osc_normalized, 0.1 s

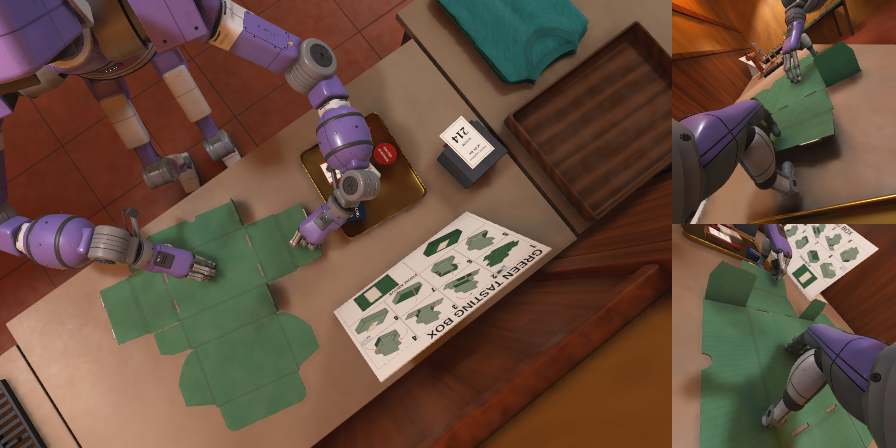R 478 -46 15, 2 1 -100, 67 75 2, 96, tips 15 -11 122, 21 106 124, 4 109 125, -13 107 122. L 544 250 13, 7 -22 -97, -28 93 -23, 29, tips 16 -17 107, 16 -77 107, 6 -43 74, -10 -40 66. Base. Camera 711 245 1179, -14 6 -99, 42 91 0

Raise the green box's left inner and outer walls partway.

[0.000, 0.000, 0.000, 0.000, 0.000, 0.000, -0.85, 0.009, -0.002, 0.004, 0.000, 0.000, 0.000, 0.000, 0.000, 0.000, 0.000, 0.000, 0.000, -0.003, -0.004, -0.002, -0.011, 0.000, -0.001, 0.41, 0.000, 0.000, 0.000, 0.000, 0.000, 0.000, 0.000, 0.000, 0.000, 0.000, 0.000, 0.000, 0.000, 0.000, 0.000]
